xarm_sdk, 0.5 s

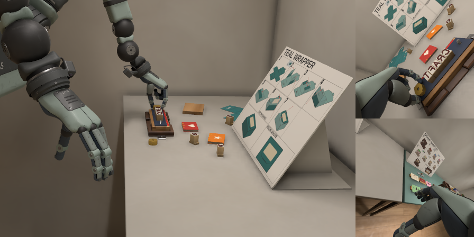R 483 -380 175, 0 0 -100, 94 -34 0, 81, tips 13 -10 103, 18 89 104, 3 90 105, -11 90 102. L 421 379 44, -1 0 -100, -96 -27 1, 6, tips -1 -27 104, 27 -53 105, 5 -37 59, -8 -35 52. Base. Camera 738 -972 461, -17 93 -31, 98 19 4
right.set_servo_cartesian([483.3, -379.7, 175.0, -179.8, -0.1, 69.9])
right.set_gripper_position(850)
right.move_thumb(12.5, -10.3, 103.3)
right.move_index(17.8, 89.0, 104.3)
right.move_middle(3.3, 89.6, 105.3)
right.move_ring(-10.6, 89.9, 102.2)
left.set_servo_cartesian([421.2, 378.9, 44.3, 179.6, -0.1, -74.3])
left.set_gripper_position(65)
left.move_thumb(-0.7, -26.6, 104.0)
left.move_index(27.4, -53.3, 104.9)
left.move_middle(5.4, -37.4, 58.7)
left.move_ring(-8.2, -34.8, 52.1)
base.move(0.0, 0.0, 0.0)

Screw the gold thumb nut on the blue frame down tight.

right.set_servo_cartesian([483.2, -379.9, 175.1, -179.8, -0.1, 69.9])
left.set_servo_cartesian([421.1, 378.8, 44.5, 179.6, -0.1, -74.3])
left.move_thumb(15.3, -29.2, 102.7)
left.move_index(13.0, -50.9, 103.7)
left.move_middle(5.4, -37.4, 58.8)
left.move_ring(-8.2, -34.8, 52.2)
